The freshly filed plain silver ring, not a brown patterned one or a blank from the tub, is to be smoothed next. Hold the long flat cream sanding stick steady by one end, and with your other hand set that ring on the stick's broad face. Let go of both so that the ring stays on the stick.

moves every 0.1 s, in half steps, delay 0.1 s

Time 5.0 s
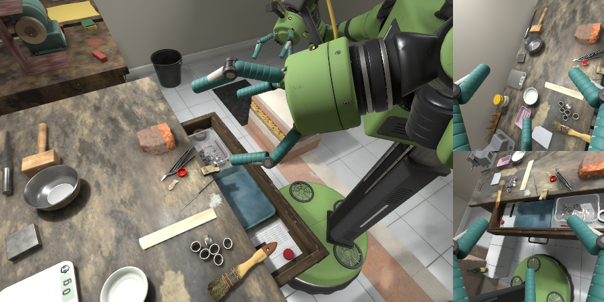C551 R538591404458553426413500549102e599608481 L504549304417551522535517592102e598550249

hold
R500504500 L500504500
R500516500e500516500 L500516500e500516500
R500534500e500534500 L500534500e500534500
R500552500e502550501 L500552500e502548501
R500562500e506558500 L498562499e506552500
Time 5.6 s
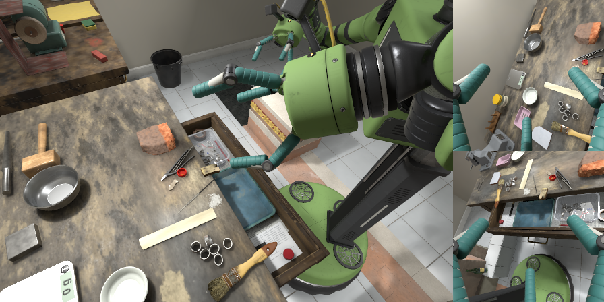C551 R538593404458553426413499549102e599611481 L504552304417551522535517592102e598552249

R500562500e506558500 L500562500e506552500
R500556500e503556499 L500558500e503554499
R500550500e500550500 L502550501e500552500
R500548500e498548499 L500548500e498550499
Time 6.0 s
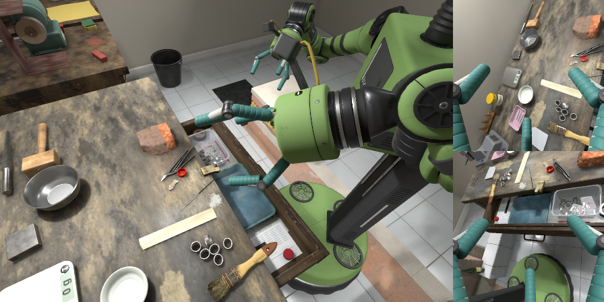C551 R538604404458553426413499549102e600621481 L504563304417551522535517592102e599562249

R500548500e500548500 L500548500e500548500
R500546500e498546499 L500546500e498548499
R500536500e491542501 L500536500e492548499
Re489526501 Le492532499
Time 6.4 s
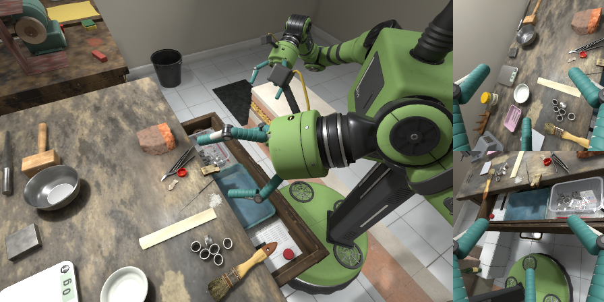C551 R538613404458553426413499549102e600630481 L504572304417551522535517592102e599571249

hold
hold
hold
hold
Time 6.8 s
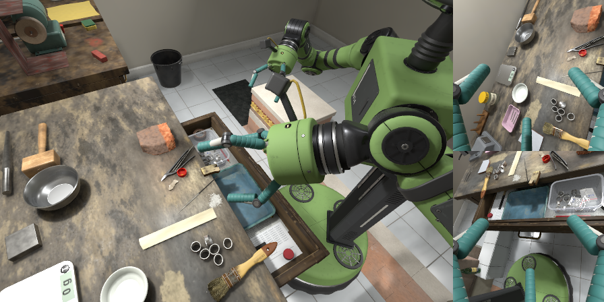C551 R538615404458553426413499549102e599633481 L504574304417551522535517592102e598575249

hold
R491498489499504497500 L485516499499486496500
R485496476497508495500 L471530499499472491500
R477492463494514494500 L461544502498462489500
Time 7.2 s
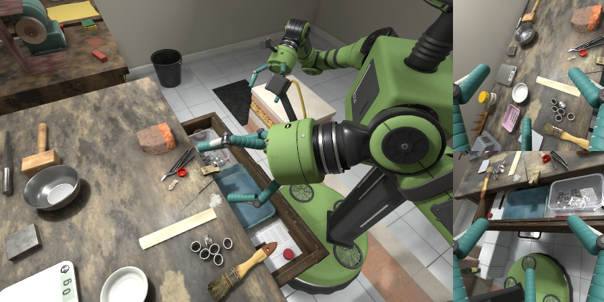C551 R538615403458553427413500550102e598633481 L504575304417552520533517593102e597575249

R474494458492516491500 L461546504498460489500
R473490449492518491500 L468548506499458489500
R474488445493520489500 L475550506501458490500
R476488441493522489500 L480554508501458490500e350600563
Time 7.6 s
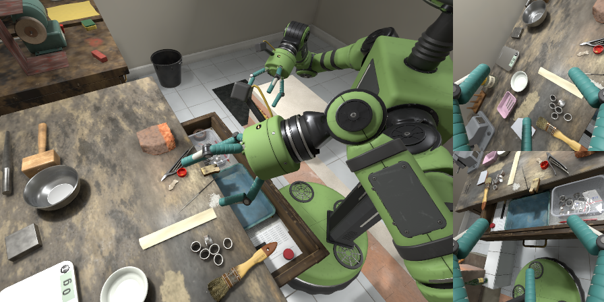C551 R533614396454552429418506557102e590634475 L497583305419558500512517598102e576580251

R478490440491520489460 L484554509498458489460e380564567
R485490444492518491460 L491546514498462489460e420518549
R489492452492516491460 L495540515497468491460e451480532
R491494457494516492471 L496536511498472493461e473458516
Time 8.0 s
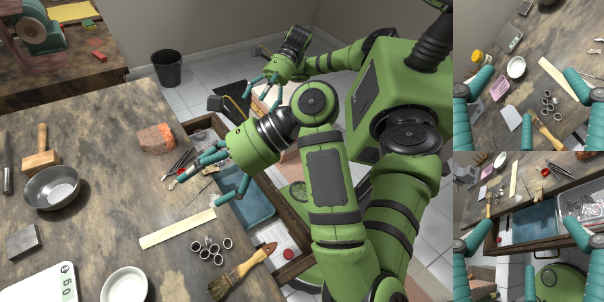C551 R529612385449552432427515567085e580634466 L494592307425564480488516598082e553594262

R492496455494516494500 L499538510498472493500
R494496454494514494500 L499540508499472491500
R495498452494516492500 L501544511499470489500e480436521
R495498446493518489500 L503548509499466489500e480424527
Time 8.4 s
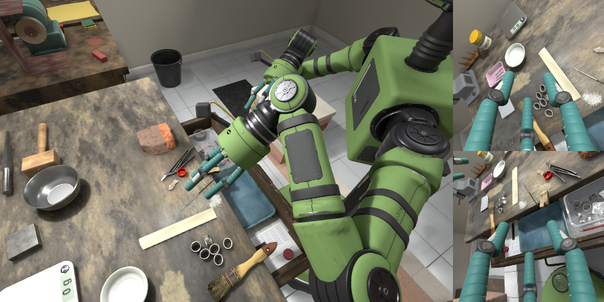C551 R528611377445552435435521573056e574634458 L494599309433566466471518594044e548586265

R498500438493520489500 L505554510499462489500e473432537
R501502435491520489500 L508556507498460487500e468444544
R501506435491520489500 L508558507498460487500e465460547
R498510436491520489500 L509556505500458487500e464472549
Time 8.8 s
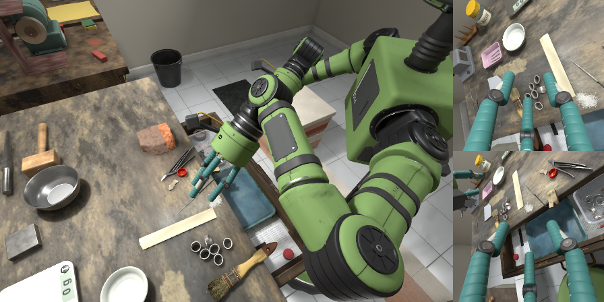C551 R527611366441553440445528579056e568634446 L494608311447570452452522585044e543575271

R496514437492520491500e487498439 L509558503499458489500e466484545
R493520441492520491500e486490453 L511556499499460489500e469492542
R489522446492520491500e483482469 L512558496498460489500e475496538
R484522454492518491500e481476481 L509556492500460487500e478496535
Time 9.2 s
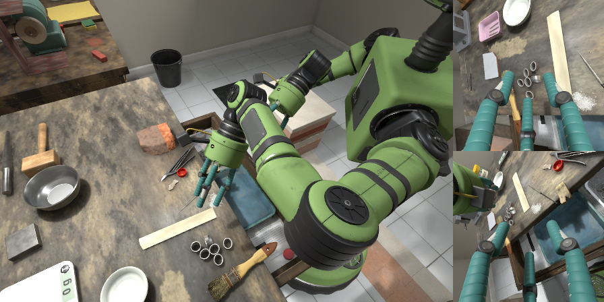C551 R526614355437555445458536583056e565633434 L496618311467573440433526569044e537571279

R481522462494514492500e484478486 L506556487500462487500e482496530
R480520472496510494500 L504552482501468490500e489496521
R484514478 L504542482500476494500e494496513
R491508489 L502524488
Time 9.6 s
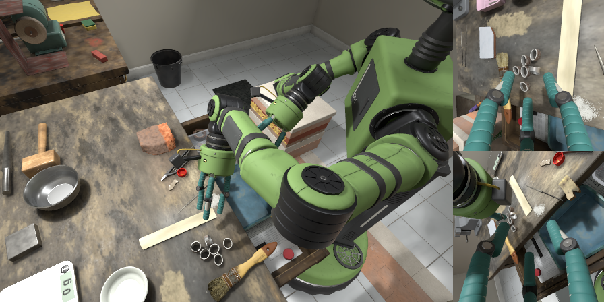C551 R523618347435556449468541586056e562630431 L497629309488574434421532551044e533570285

hold
hold
hold
hold
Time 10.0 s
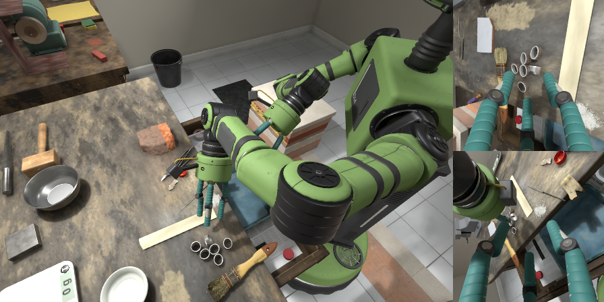C551 R522619346434556449469541586056e562630430 L497632308492574434418533547044e533570286

L496514486500500500484
L494526475
L493538466499500497500
L493536466
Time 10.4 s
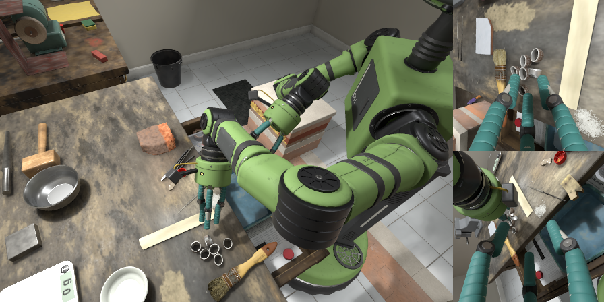C551 R522619346434556449469541586056e562630430 L497634305492574434418533547028e533571285

L495532471
L498526474
L498522480
L499516485
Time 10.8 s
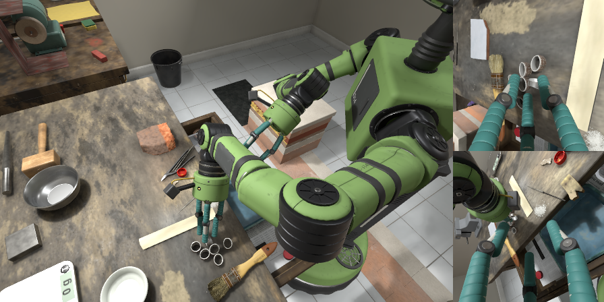C551 R522619346434556449469541586056e562630430 L496640300493574433419534547028e534574282

hold
L499504497
hold
L500500500500500500481
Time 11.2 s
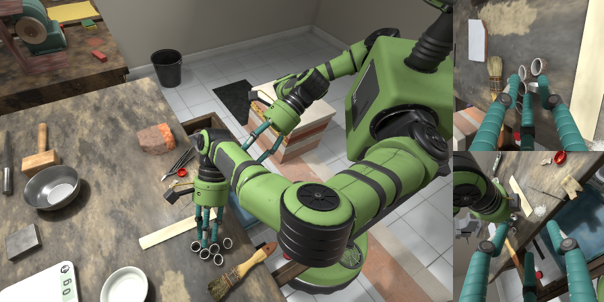C551 R522619346434556449469541586056e562630430 L496642298493574433419534547028e535575281

L500500500
hold
hold
L500498500
L500492500500500500497
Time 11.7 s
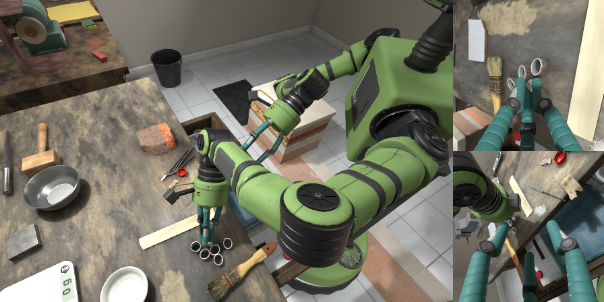C551 R522619346434556449469541586056e562630430 L496642298493574433419534547010e535575281

L500484500
L497474501
L496466501
L493462502
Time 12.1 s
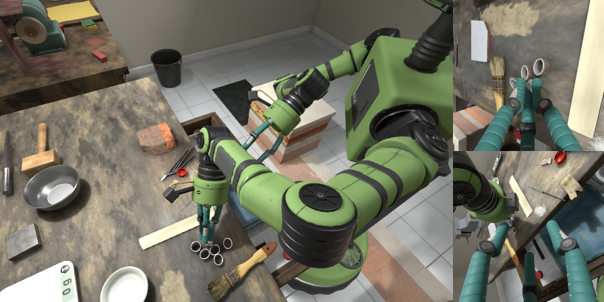C551 R522619346434556449469541586056e562630430 L496640298493574433419534547010e535574281

L491466501
L493478502
hold
hold
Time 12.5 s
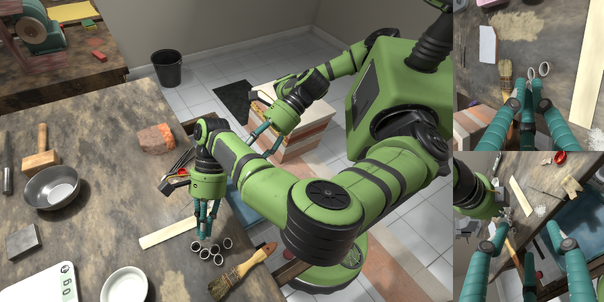C551 R522619346434556449469541586056e562630430 L494633298493574433419534547010e536572281

hold
R482506477e486478497 L486484504
R465514454e479466489 L468468506
R443526430e469446479 L446456511
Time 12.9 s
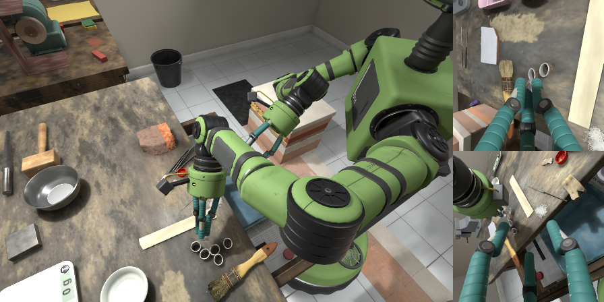C551 R520619344434556449469541586056e562629430 L493632299493574433419534547010e536572281

R433536418e465434471 L432462513
R426544414e466426463 L418472517
R426552414e474432453 L413486519
R429560421498498499500e486454442 L420506517499500502500
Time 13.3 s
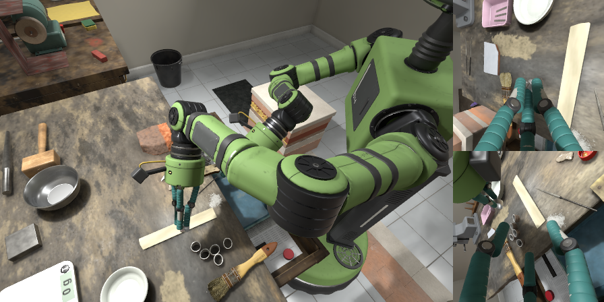C551 R508626329434556450469541586056e556618425 L480625301493574433418534547010e532569288

R435566430e494468441 L434528516
R450564447e502486450 L459544509
R463556464 L480546504
R481536481 L496534501
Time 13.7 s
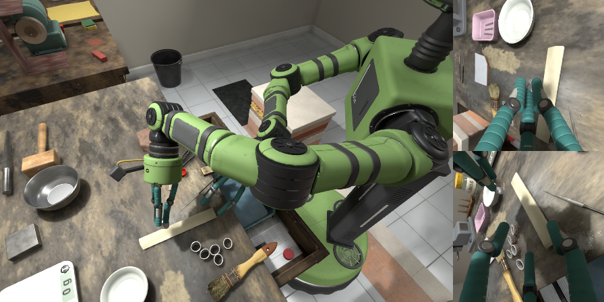C551 R497637317435556449469542585056e554611414 L469630304493574433418534546010e527572299

hold
hold
hold
hold
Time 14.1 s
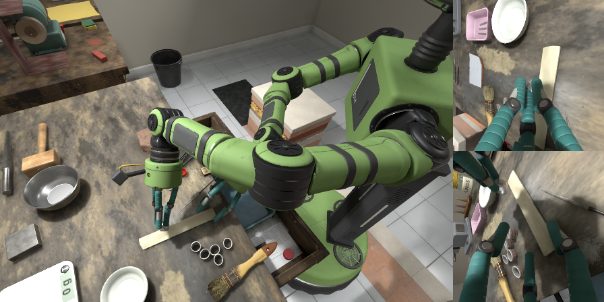C551 R495640316435556448468542585056e555612411 L469633304493574433418534546010e526574299

R500502500
R500504500
R501508498
R499510497
R501512496
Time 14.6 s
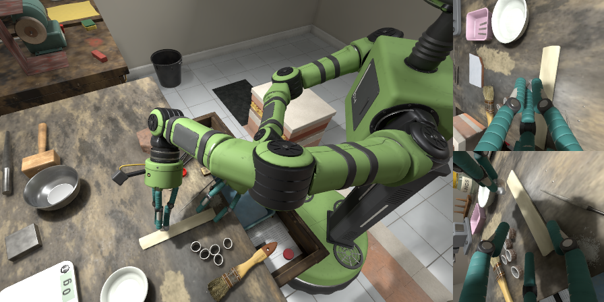C551 R495641316435556449468542585056e555612411 L469633304493574433418534547010e526574299

R501512498
R500512500
R500510500502500501500
R500508500
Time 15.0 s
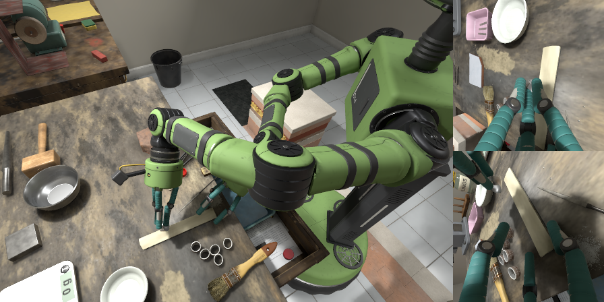C551 R495643315435556448468542585056e555613411 L469633304493574433418534547010e526574299

R500508500
R500508500
R500500500
hold
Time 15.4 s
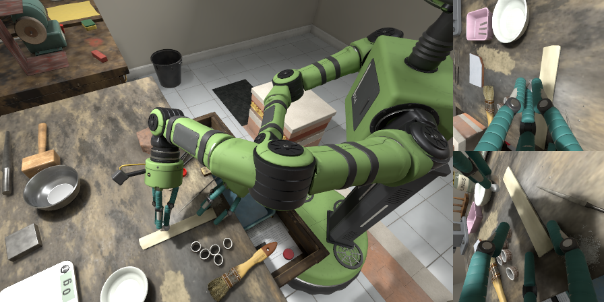C551 R496644315435556449468541585056e556614411 L470633304493574433418534547010e526574299

hold
hold
hold
hold
R500504500
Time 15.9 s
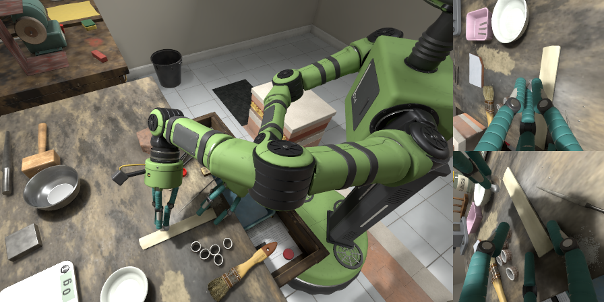C551 R496644315435556449468541586056e556614411 L469633304493574433418534547010e526574299

R500508500500500500480
hold
R497508501501500498500
hold
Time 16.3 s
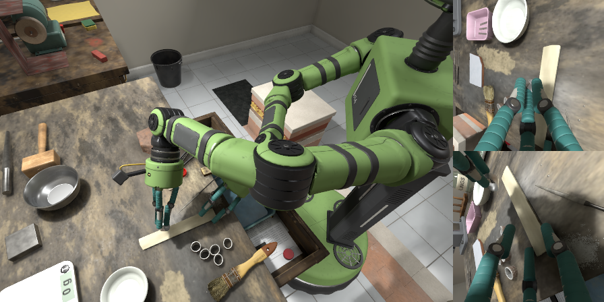C551 R496644315435556449468541585038e556614411 L470633304493574433418534547010e526574299

R497502501501500498496
R497502501500500500500
hold
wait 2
L500512500
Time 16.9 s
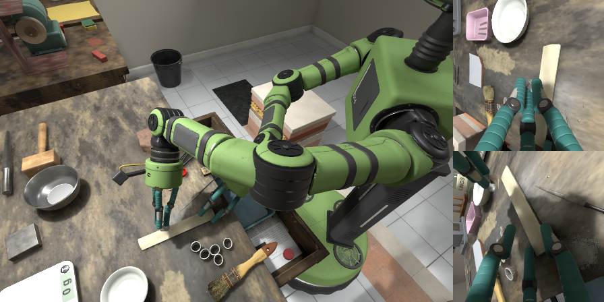C551 R496644315435556449468541585038e556614411 L469633304493574433418534547010e526574299

L502522501
L502530501
L502530501
L500526500
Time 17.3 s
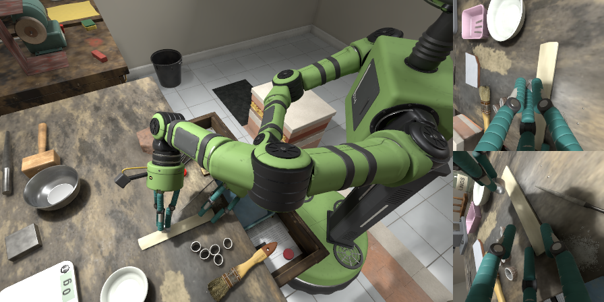C551 R496644315435556449468541585038e556614411 L470637304493574433418534546010e526575299

L500520500
L500514500
L500510500
hold
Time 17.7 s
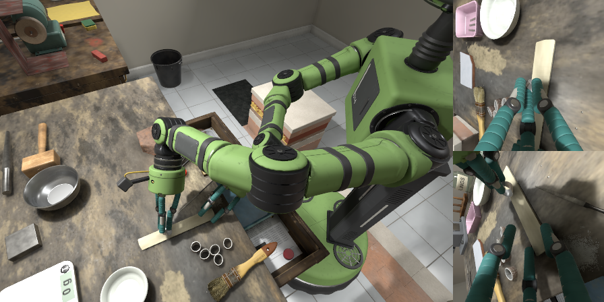C551 R496644315435556449468541585038e556614411 L470640304493574433418534547010e525577299

hold
hold
L500500500500500500524
hold
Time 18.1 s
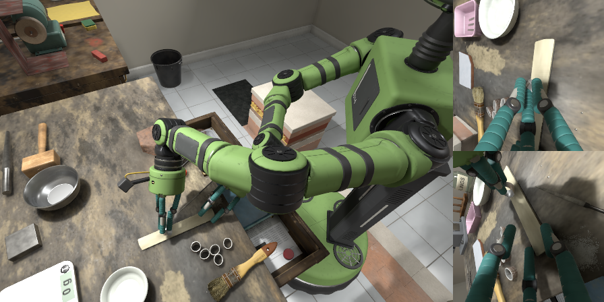C551 R495644315435556449468541585038e556614411 L470641304493574433418534547010e525577299

hold
L498500499
L499498502
L499492508
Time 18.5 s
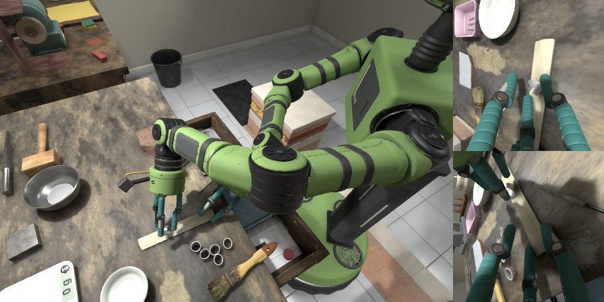C551 R495644315435556449468541585038e556614411 L470641304493574433418534546034e525577299

L503480516
L508466526
R500502500500500500515 L514454534
L523442539
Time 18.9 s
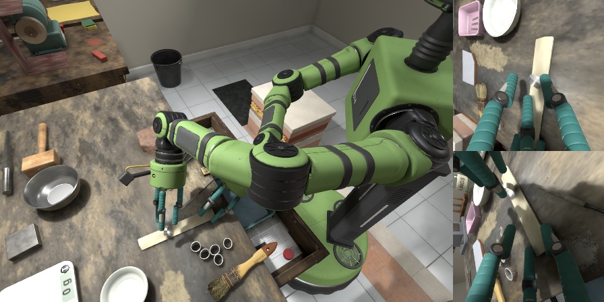C551 R495644315435556449468541585038e556614411 L471636307492574433418534547034e525576300

R500500500 L531432540
L540426537
R500500500 L546424532e516448497
L547434524e520442498
